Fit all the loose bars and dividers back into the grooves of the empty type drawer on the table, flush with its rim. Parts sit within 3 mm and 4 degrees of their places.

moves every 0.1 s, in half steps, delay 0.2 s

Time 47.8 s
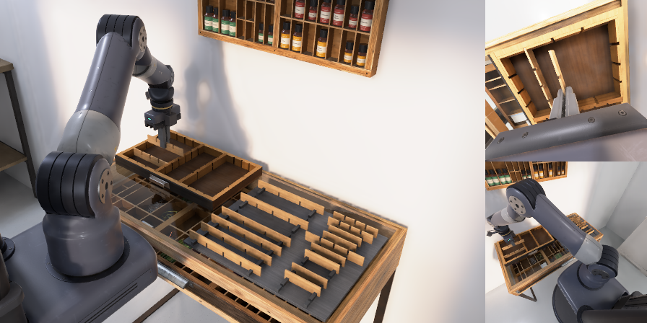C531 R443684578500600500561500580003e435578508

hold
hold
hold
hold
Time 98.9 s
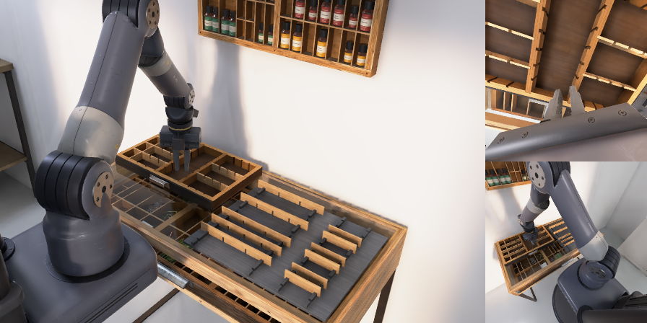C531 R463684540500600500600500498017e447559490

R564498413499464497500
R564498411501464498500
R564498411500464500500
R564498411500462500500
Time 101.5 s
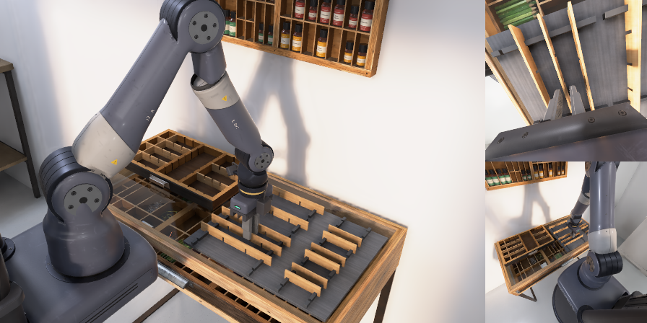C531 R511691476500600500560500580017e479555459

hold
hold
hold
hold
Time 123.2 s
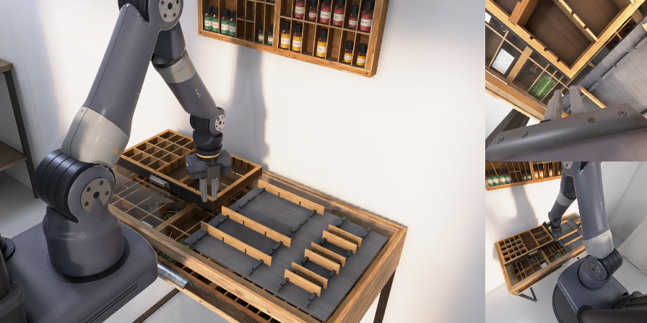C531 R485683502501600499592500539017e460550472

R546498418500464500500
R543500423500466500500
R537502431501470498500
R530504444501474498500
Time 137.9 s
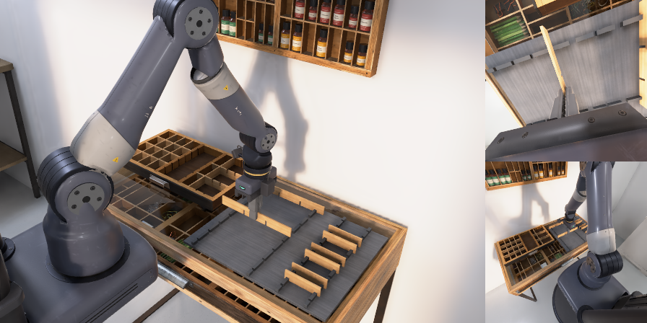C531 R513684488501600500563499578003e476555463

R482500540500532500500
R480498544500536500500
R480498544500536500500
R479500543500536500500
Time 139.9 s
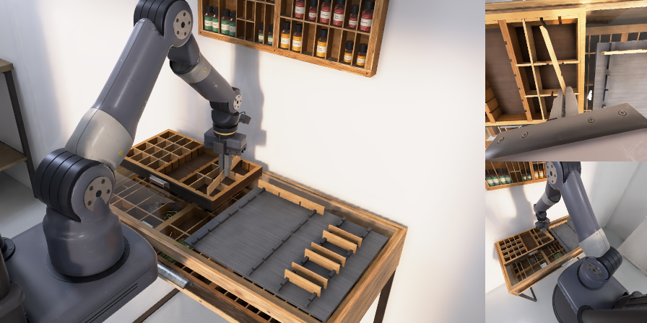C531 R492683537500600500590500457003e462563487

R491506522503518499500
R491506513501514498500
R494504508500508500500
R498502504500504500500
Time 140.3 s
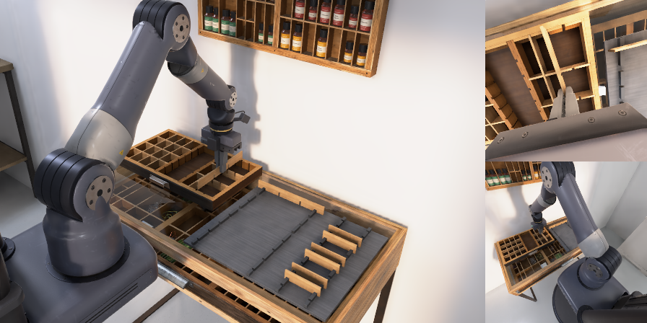C531 R489684543500600500582500442003e461566491

R500500500
hold
hold
hold
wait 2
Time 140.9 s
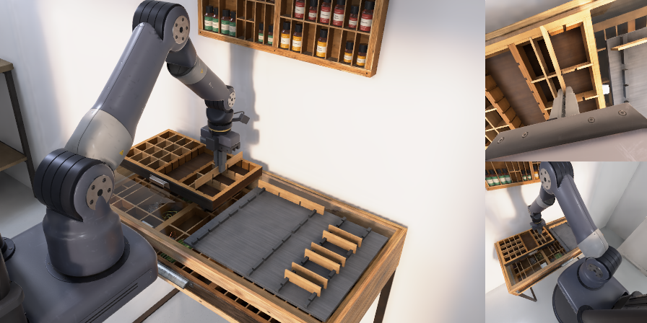C531 R489685544500600500580500440003e460567492

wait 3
R501502498
R501504498
R501510498
R499512497502500501500
R499508497
R499502497
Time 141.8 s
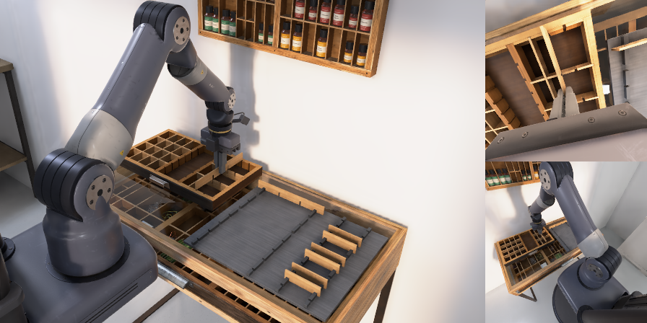C531 R489686544500600500580500440003e461567492

hold
hold
R499508497
R499516497
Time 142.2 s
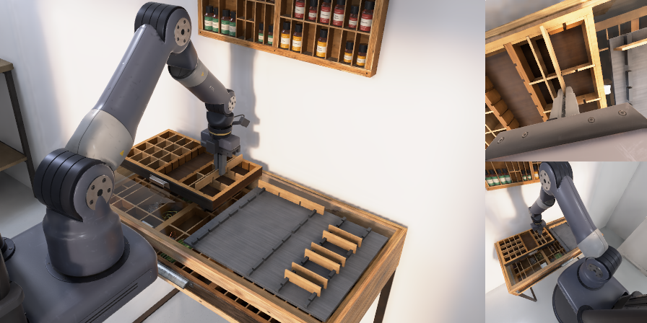C531 R489688544500600501580500440003e461568493

R501518498
R501514498
hold
R499504497
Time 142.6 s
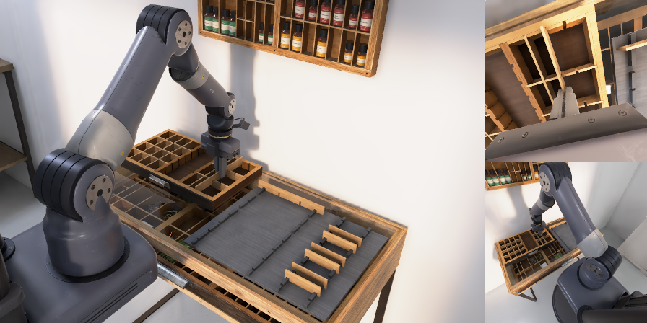C531 R489690544500600501580500440003e462569494

hold
hold
R499508497
R499514497
R499516497
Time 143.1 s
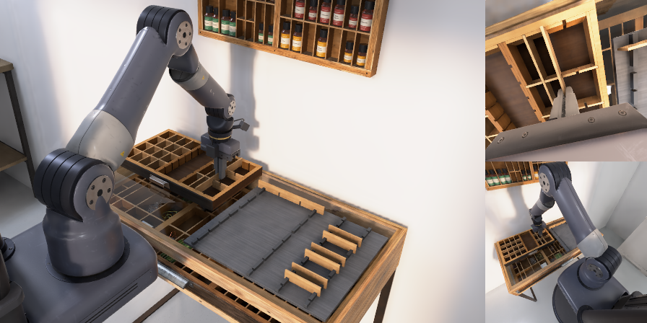C531 R489691544500600501580500440003e462570494

R499514497
hold
hold
R499508497500500500514
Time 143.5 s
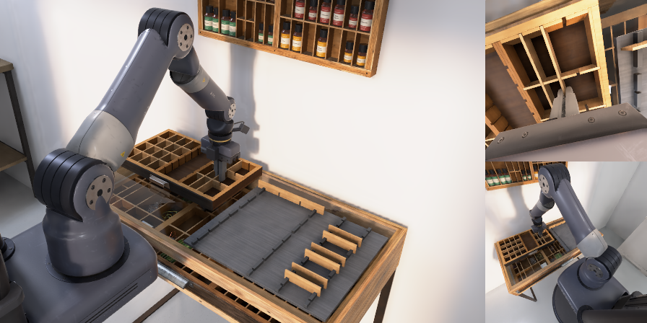C531 R489693544500600501580500440003e462571495

R499506497
hold
R500496500
R500494500
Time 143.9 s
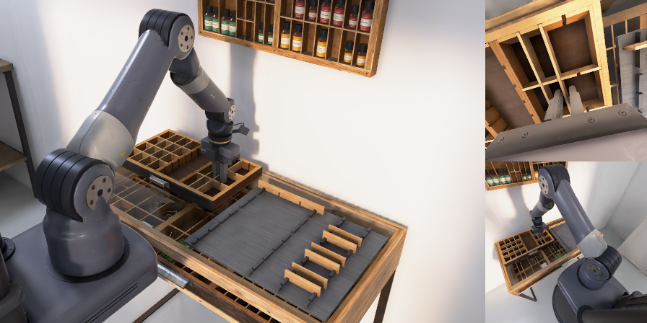C531 R489694544500600500580500440017e462572495

hold
R501484498
R501460498
R502450496500498500500
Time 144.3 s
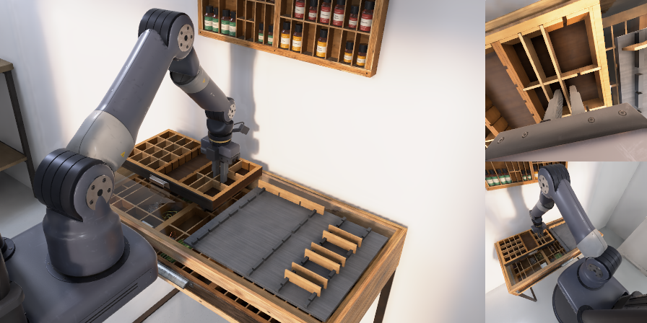C531 R489693544500600500580500440017e462572495

R507456495500494500500
R513470491500488500500
R521486488500482500500
R530496484500476500500
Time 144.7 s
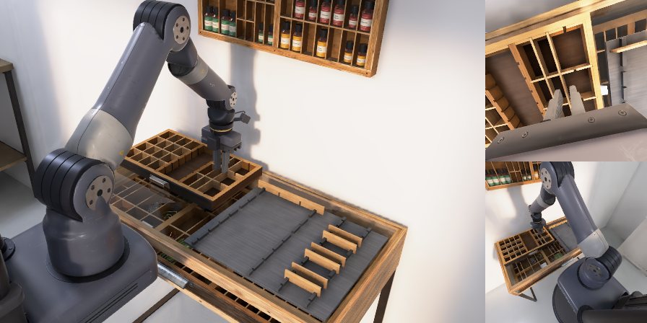C531 R490684544500600501582500442017e461566491

R537500480500468500500
R542500479500464500500
R543498477500464500500
R543498477500464500500
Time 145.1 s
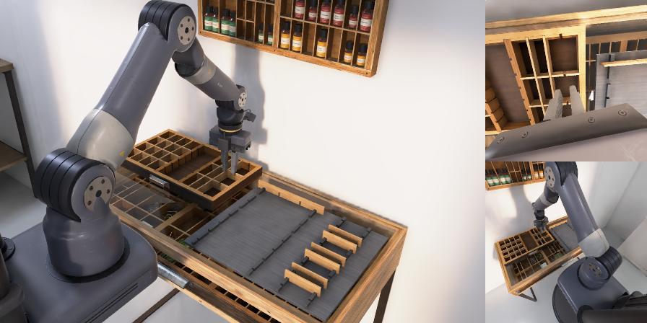C531 R497683540500600500592500461017e464566489

R542498479500464500500
R542500479500464500500
R543500477500462500500
R543498477500462500500
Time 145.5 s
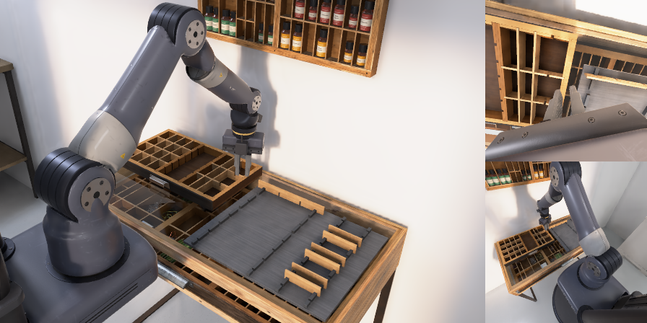C531 R507683536500600500599500487017e469567487

R540498478499464497500
R542498479501464498500
R542498479500464500500
R543498477500464500500
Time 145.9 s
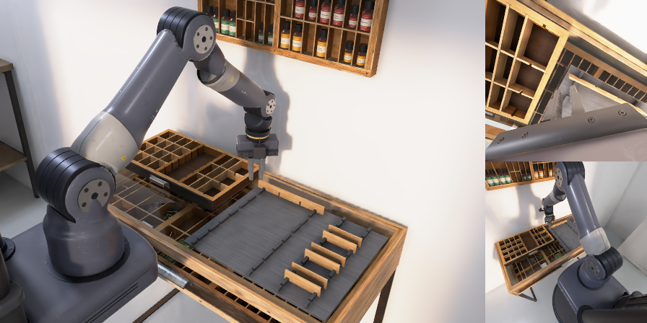C531 R516683531500600500599500516017e474568484

R542500479500464500500
R542498479500464500500
R542498479501464498500
R543498477501464498500
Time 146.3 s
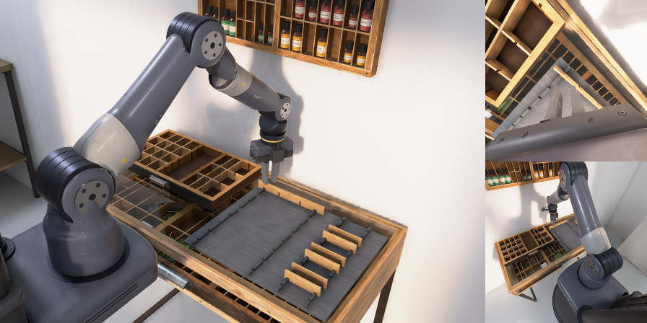C531 R526683527500600500591500542017e479570481

R543500477500464500500
R538500479500466500500
R533500483501470498500
R527502487501476498500
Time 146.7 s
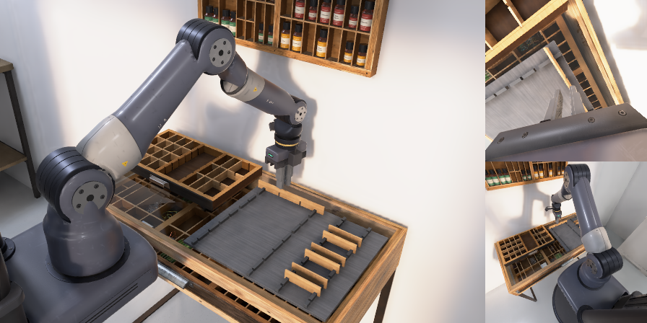C531 R535683522500600500576500565017e484573479

R521504488500482500500
R514504489500486500500
R510502494500490500500
R504500496
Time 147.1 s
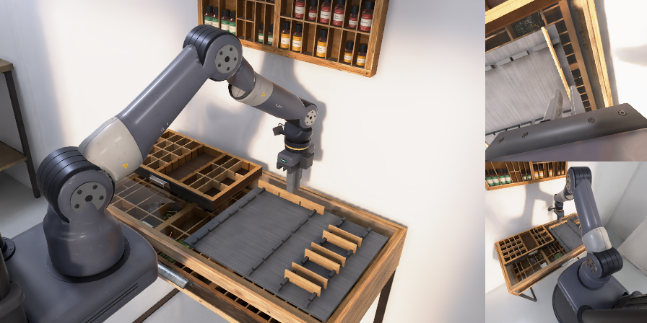C531 R541684519500600501563499577017e487575477

R501500498
hold
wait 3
R492510503
R481528511
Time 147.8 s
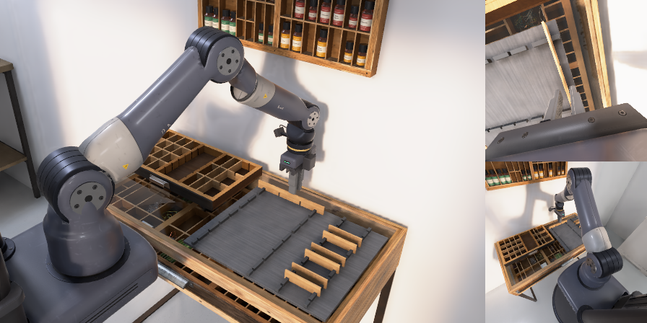C531 R542685519500600501561499579017e488576477

R480534513500498500500
R490526506
R498516499501500498483
hold
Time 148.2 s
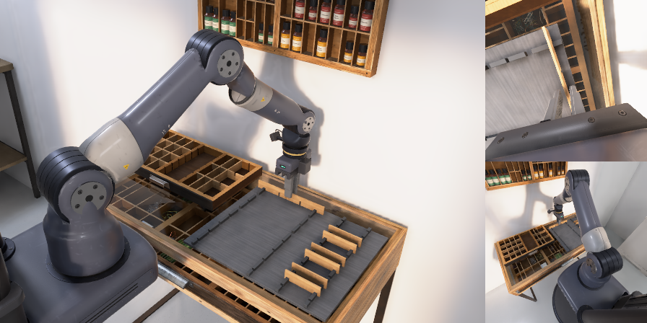C531 R539690521500600500560500580017e488578479

R499502497500500500500
R498500499
hold
hold
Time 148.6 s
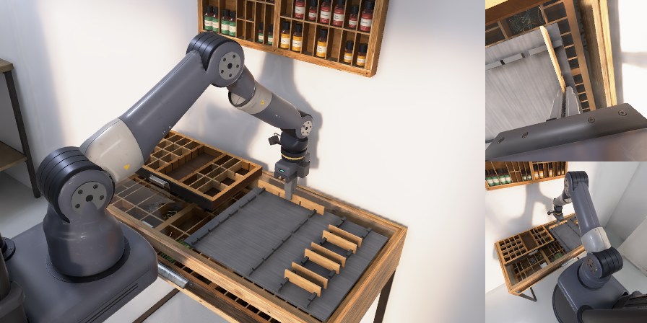C531 R539692521501600501560499580004e488579480

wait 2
R500490500
R500470500
R498456499500502500500
R494454499500506500500
R487466503500512500500
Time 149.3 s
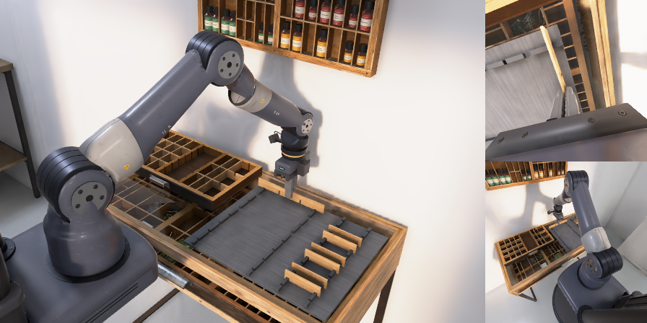C531 R539689521501600500560499580003e488578479

R481482506500518500500
R473496509500524500500
R467498513500532500500
R464498513500536500500
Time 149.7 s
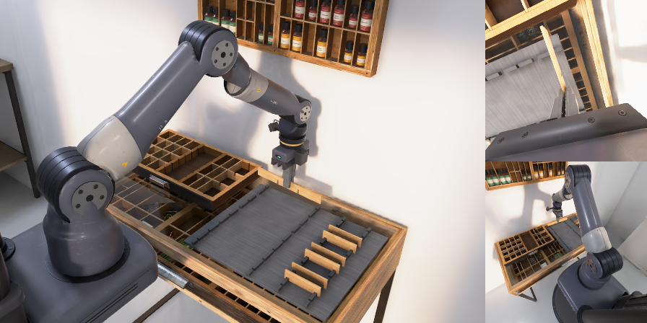C531 R537682522501600500567499574003e485573478

R464498513500536500500
R462498513500536500500
R462498513500536500500
R464498513500536500500
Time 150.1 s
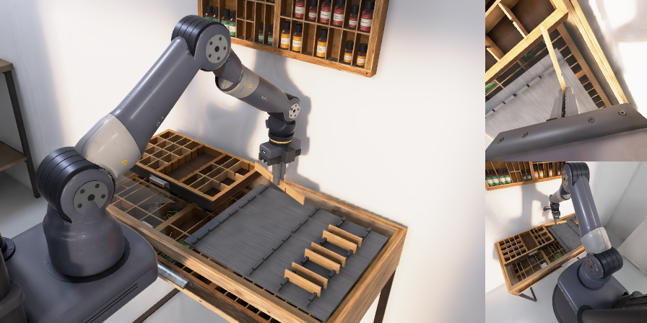C531 R529682525501600500584499554003e481571480

R464498513502536501500
R462498513502536501500
R464498513500536500500
R464498513500538500500
